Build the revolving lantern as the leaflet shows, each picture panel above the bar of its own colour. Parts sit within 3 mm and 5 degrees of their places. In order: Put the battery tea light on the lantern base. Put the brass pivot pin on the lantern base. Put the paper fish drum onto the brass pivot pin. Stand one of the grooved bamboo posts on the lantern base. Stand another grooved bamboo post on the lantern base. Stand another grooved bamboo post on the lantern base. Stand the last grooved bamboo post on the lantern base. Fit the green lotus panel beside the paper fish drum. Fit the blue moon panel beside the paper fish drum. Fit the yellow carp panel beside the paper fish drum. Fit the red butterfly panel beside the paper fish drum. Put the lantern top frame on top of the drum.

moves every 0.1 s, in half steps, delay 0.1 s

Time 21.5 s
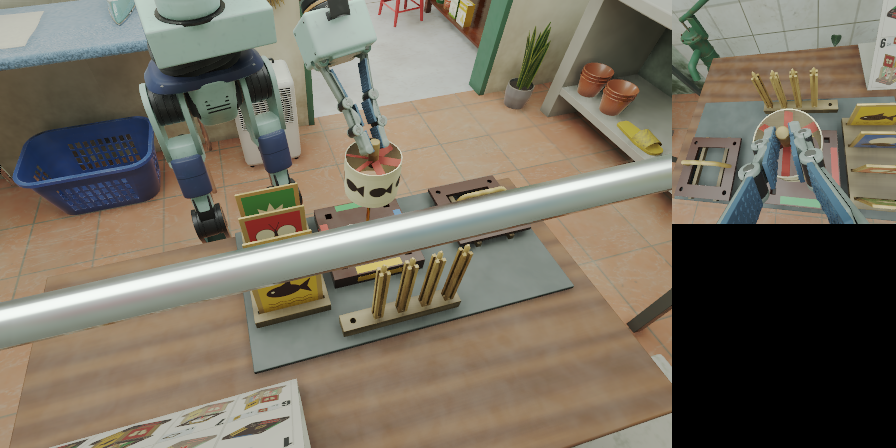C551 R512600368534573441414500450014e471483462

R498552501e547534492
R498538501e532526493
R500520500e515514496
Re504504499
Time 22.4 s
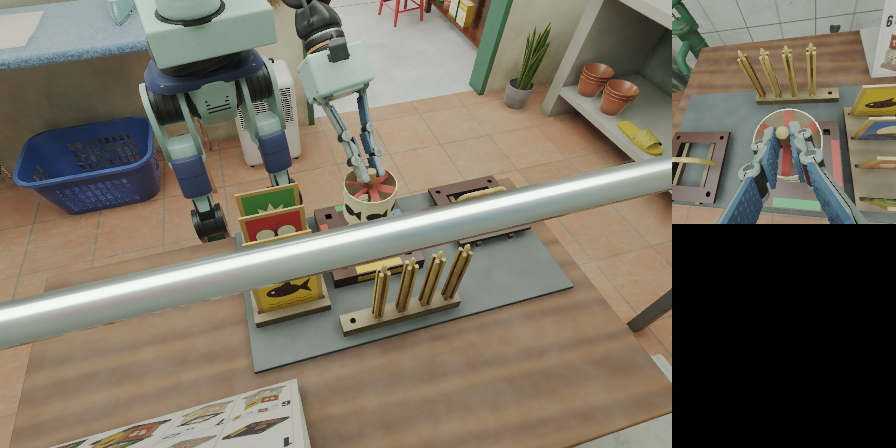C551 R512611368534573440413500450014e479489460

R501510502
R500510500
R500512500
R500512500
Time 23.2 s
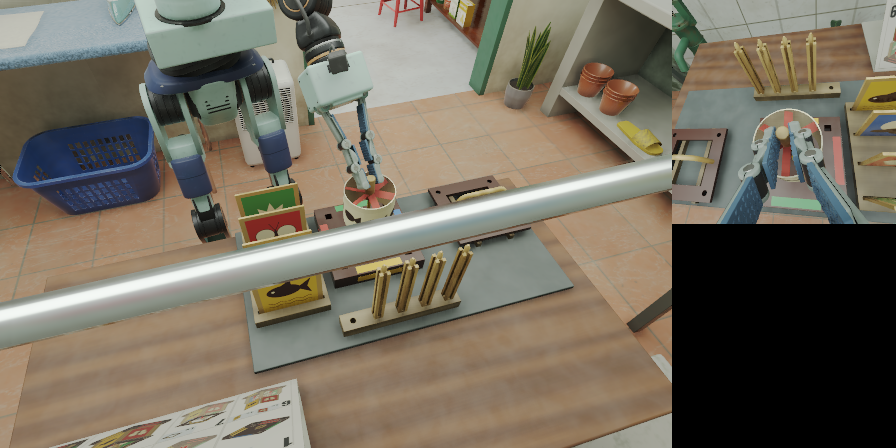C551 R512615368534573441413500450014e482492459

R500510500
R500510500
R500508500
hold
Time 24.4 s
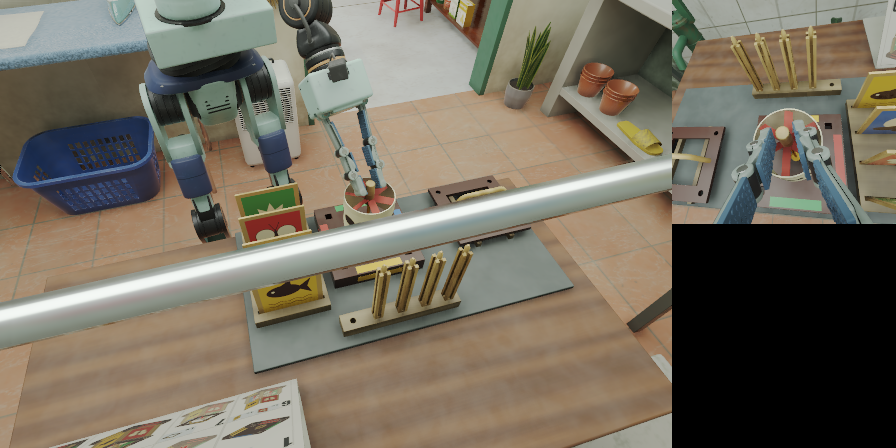C551 R512618368534573441413500450025e484494459

R495460504
R494454495501504502500
R498460468501510502500
R502470438503512500500
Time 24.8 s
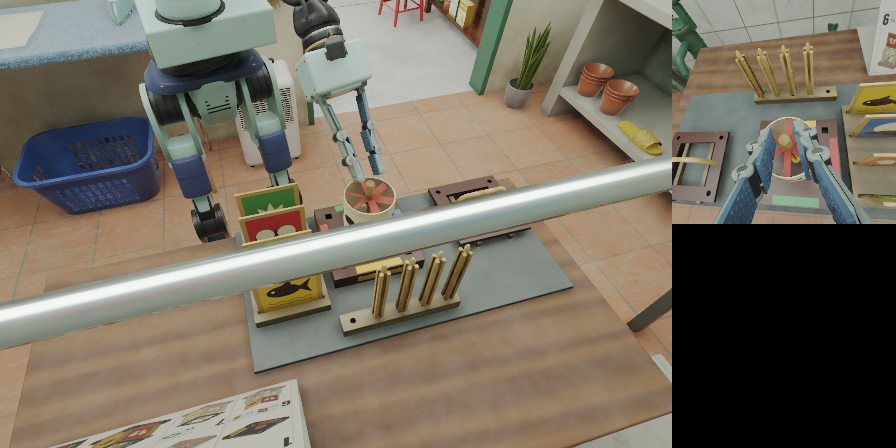C551 R511609367532573440412500452025e478488461

R505484412503514500500
R505494399503516500500
R509504397504516502500
R509512397504516502500
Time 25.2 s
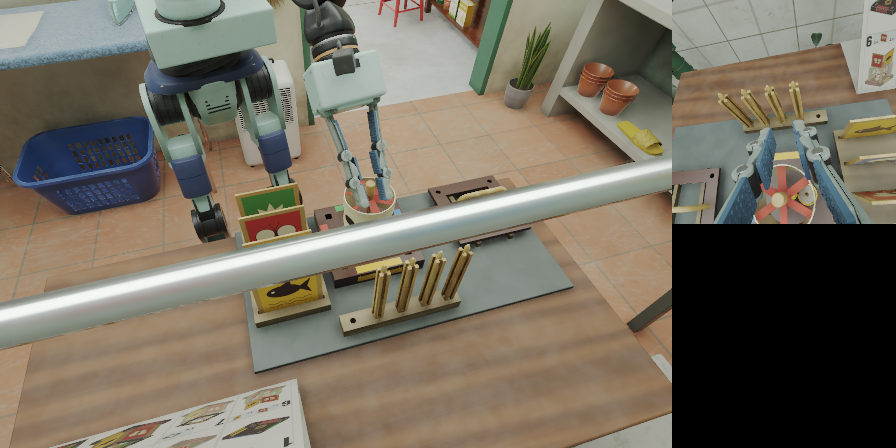C551 R513606348525575439407500463025e475489449

R508524410503516500500
R507536434500512500500
R508542458500508500500
R507544477
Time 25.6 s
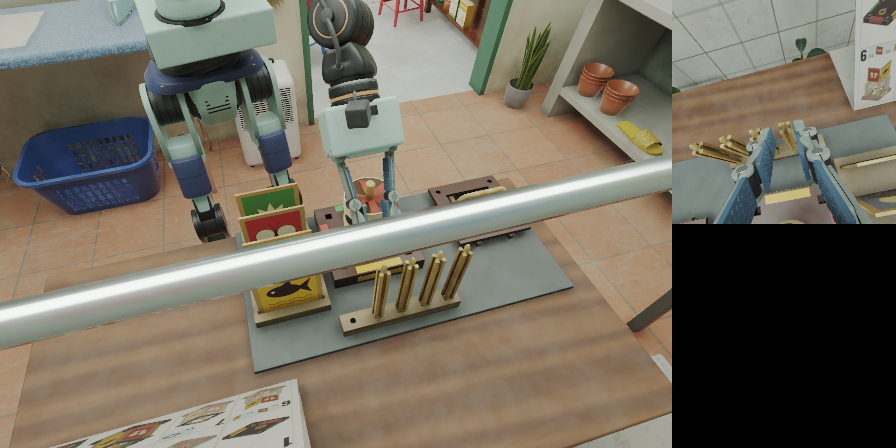C551 R514612330517577438404500473025e475498434

R505538486
R502530493
R502518496
R502508499
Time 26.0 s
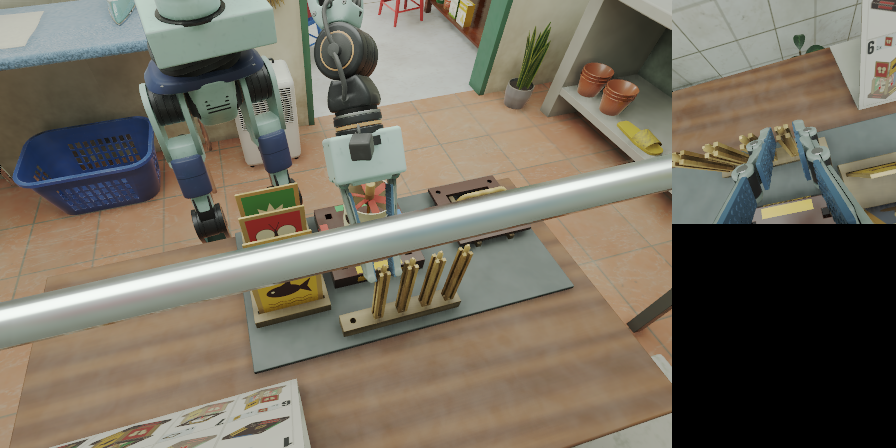C551 R515620327517577438404500474025e479505429

hold
R500500500
hold
R500500500500500500475
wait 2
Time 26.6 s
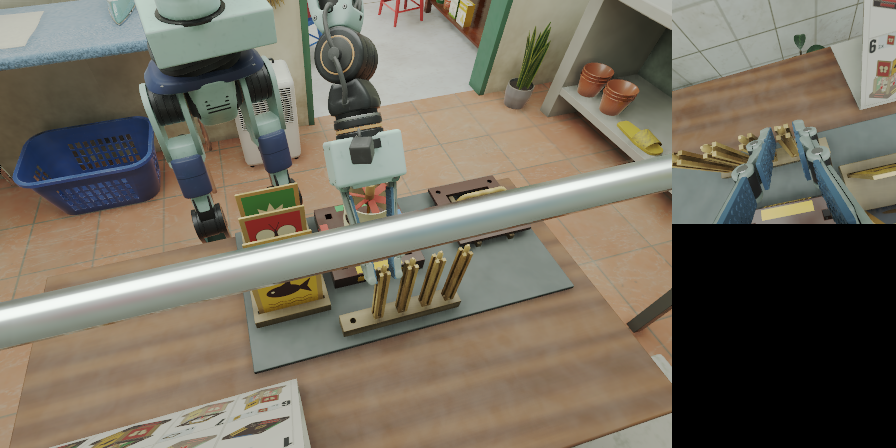C551 R515620327517577438404500473025e480506429

hold
hold
hold
R500490500
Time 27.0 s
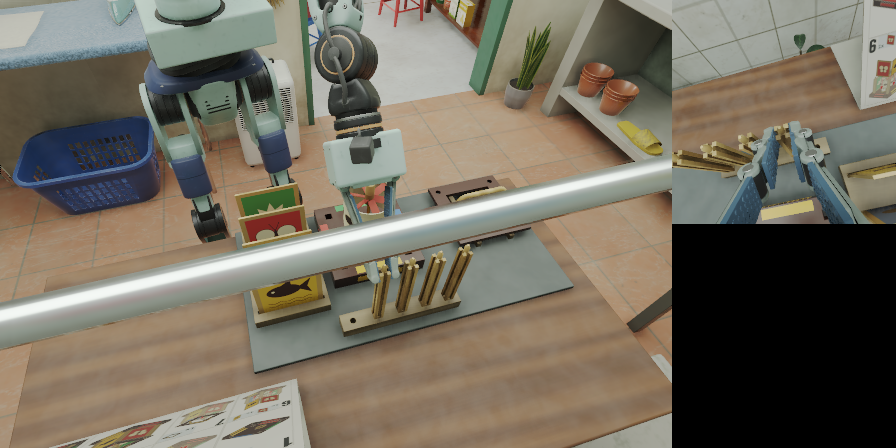C551 R515620327517577438404500473015e480506429

R500472500
R497458502
R492450509
R479450522
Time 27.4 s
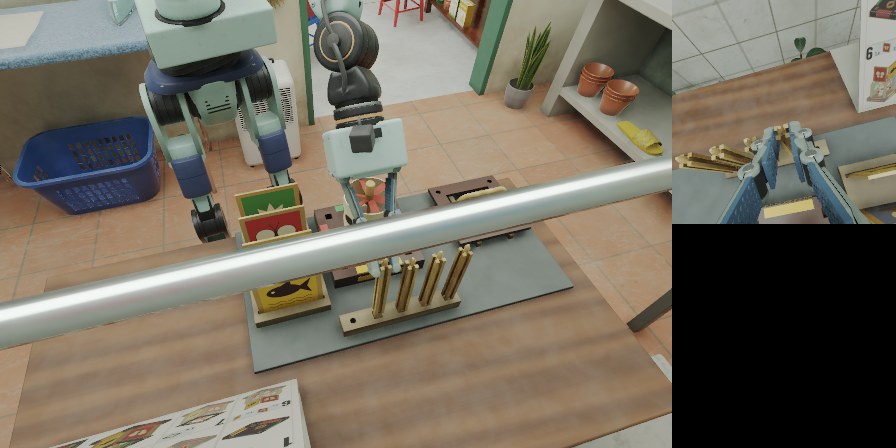C551 R515615327517577438404500474015e477502430

R458460540
R442474555
R436486568
R439494578500502500500
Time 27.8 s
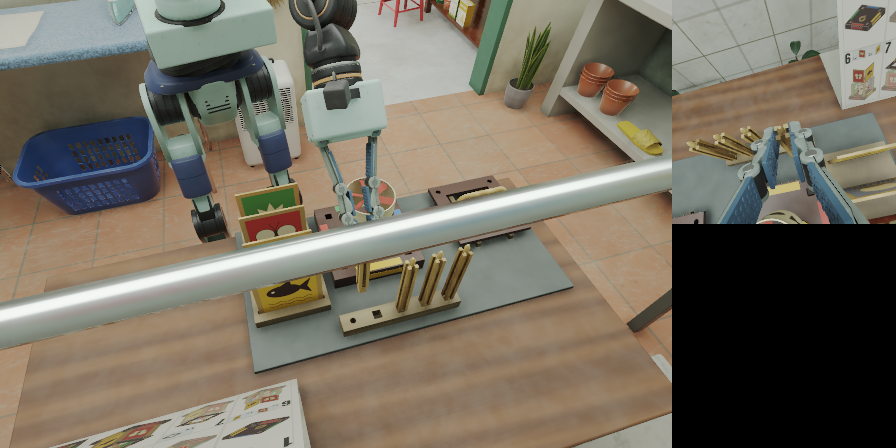C551 R507606335518576438404500473015e472492438

R446496587
R463496592
R479498597e503480582
R491502599501502502500
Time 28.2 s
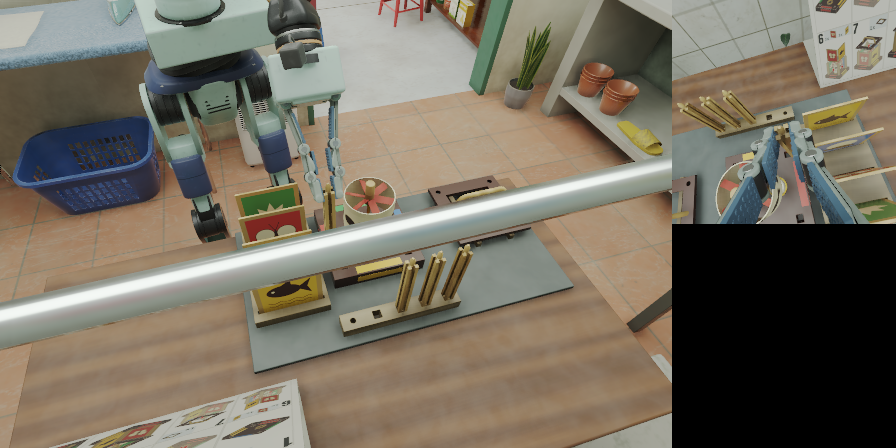C551 R495605354518576438404501473015e472485454

R499506597
R505516582
R504530558
R504536535
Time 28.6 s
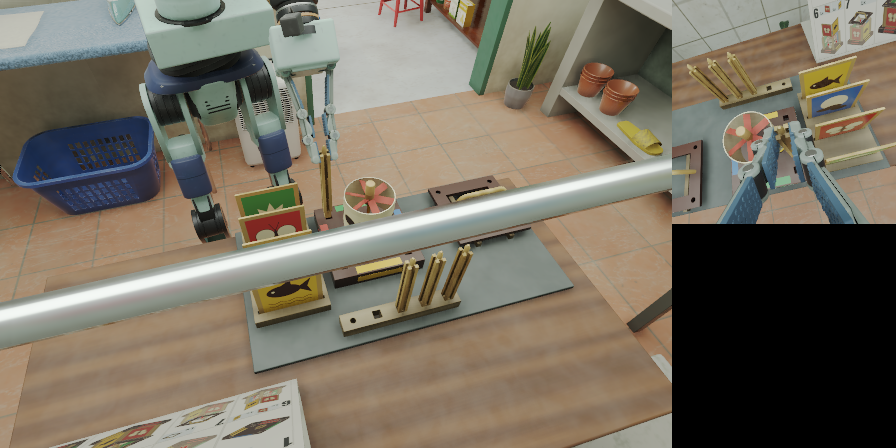C551 R494606374517576438403501474015e474484472

R501530514
R500520503
hold
hold
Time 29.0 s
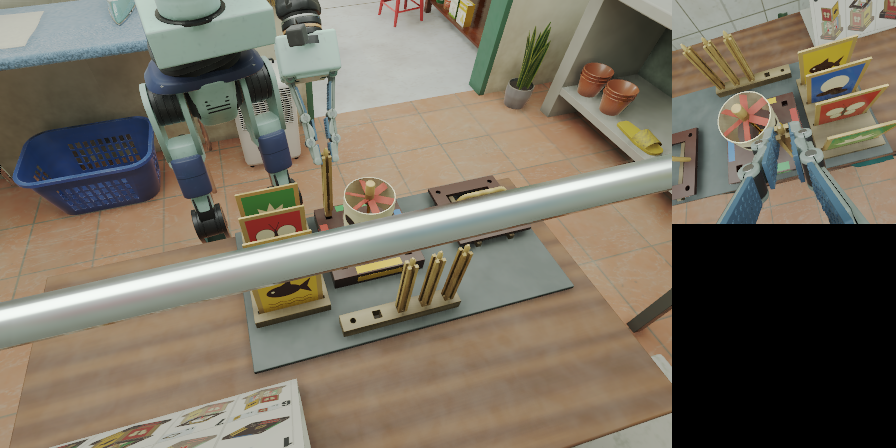C551 R494612379517576438403500474015e480488475

hold
hold
R501500502
R501502502500502500500
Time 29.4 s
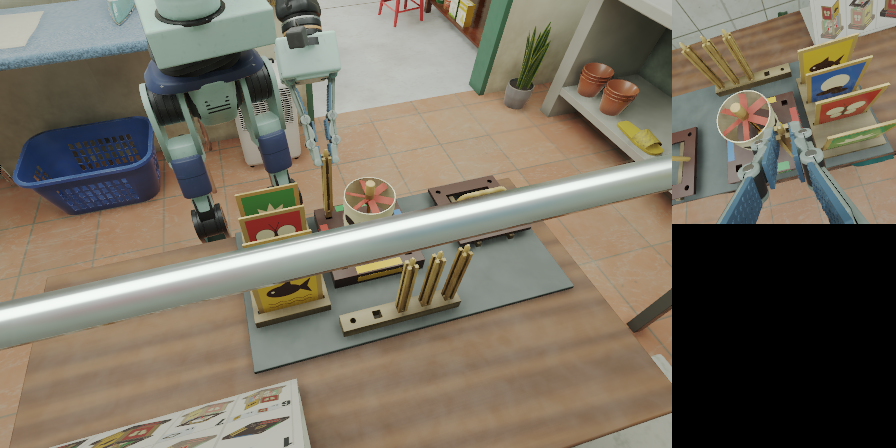C551 R495613379517577438403500474015e480488475

R500506500
R500508500
R500508500
R498510501
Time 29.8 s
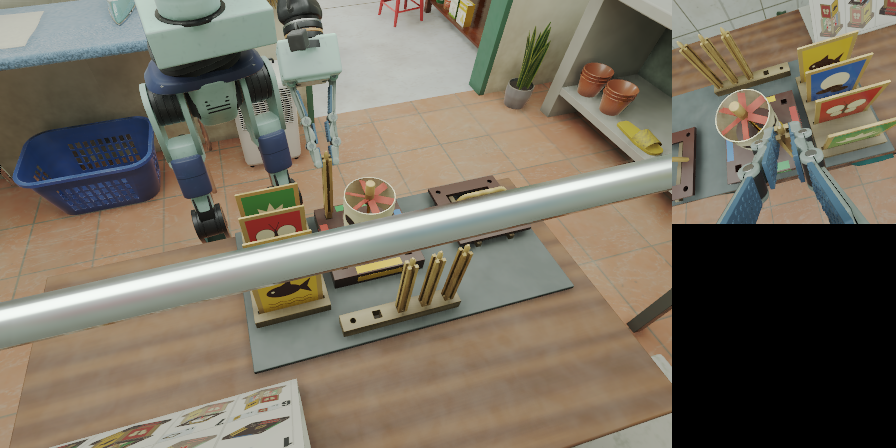C551 R495614379516577438403500475015e481490475

R500510500
R500510500
R500508500
R500508500
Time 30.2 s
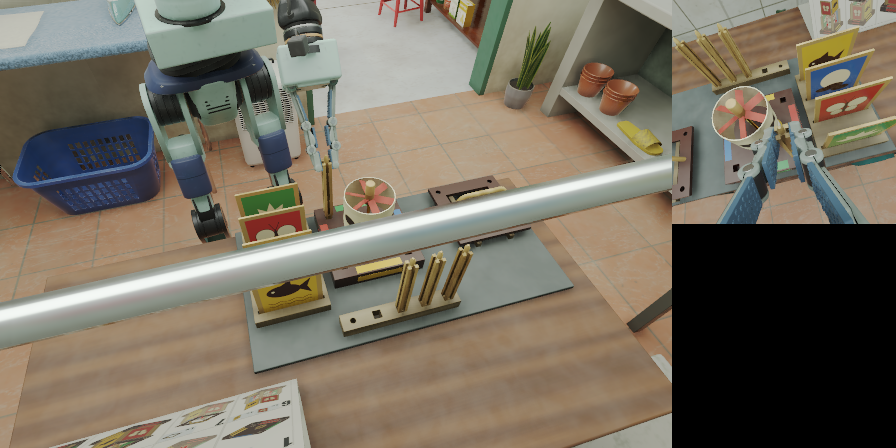C551 R494616379516577438403500475015e483491474

R501510502
R500510500
R500506500
R500502500
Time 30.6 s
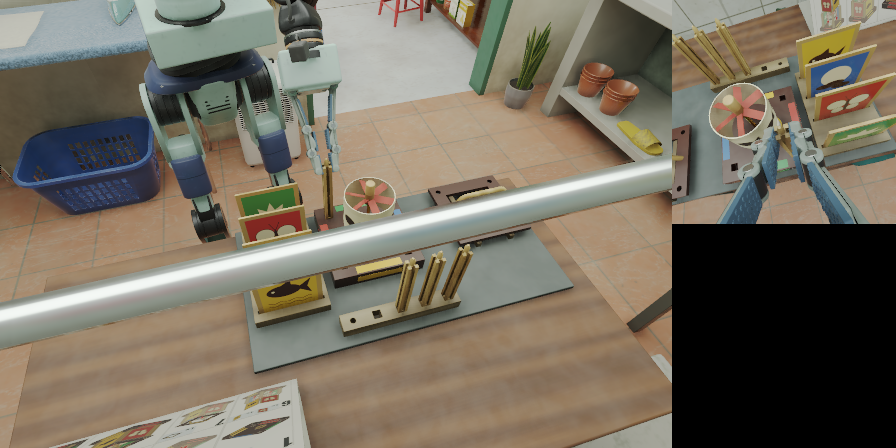C551 R494618379516577438403500475015e485493474

hold
hold
R500500500500500500511
hold
hold
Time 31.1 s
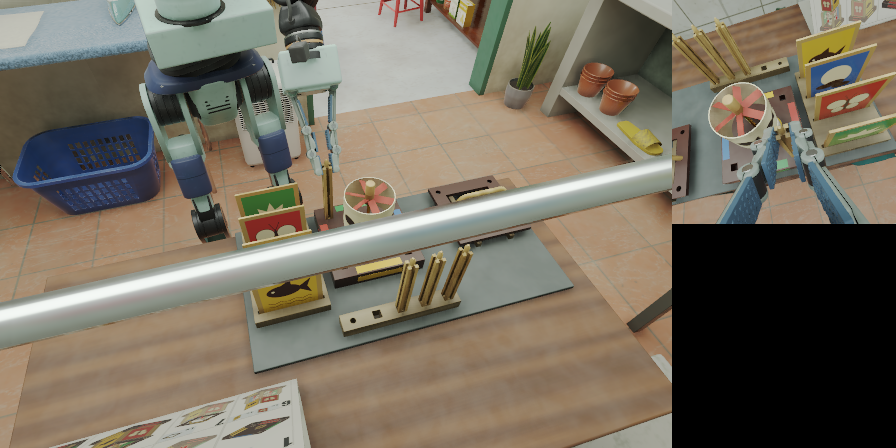C551 R495618379516577438403500475020e485493474

hold
R498492501
R499476506
R501458507
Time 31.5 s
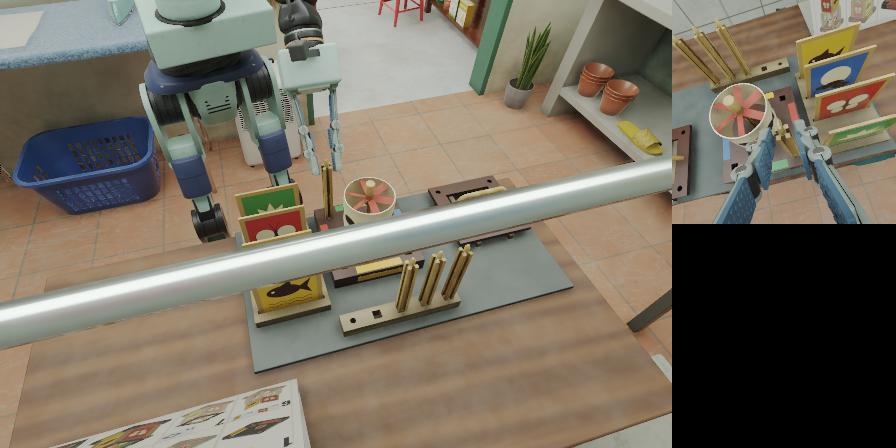C551 R494617379516577438403500475026e484493474

R505446506
R518444494
R538450478
R555466460498500501500
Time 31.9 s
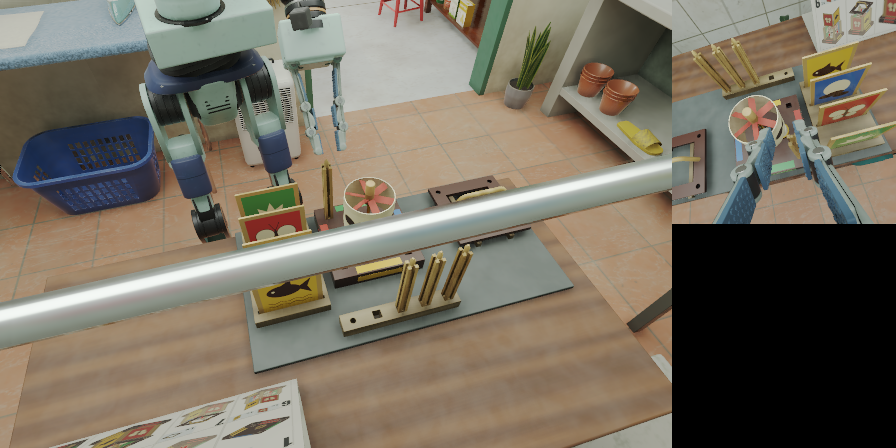C551 R499604378516577438403501475026e474484477

R571480445497498500500
R576494438
R576502435
R576508435
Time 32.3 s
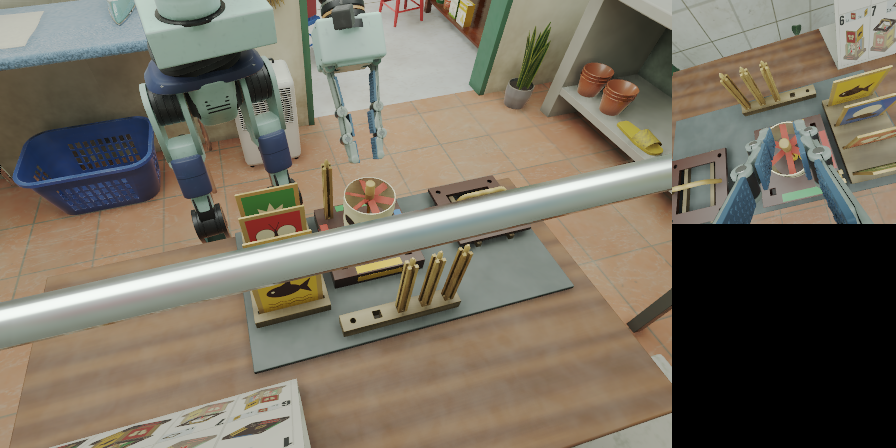C551 R513602367517576437403500475026e477486471

R576512435497498500500
R578514434496498498500
R575518437
R572522436e534554446
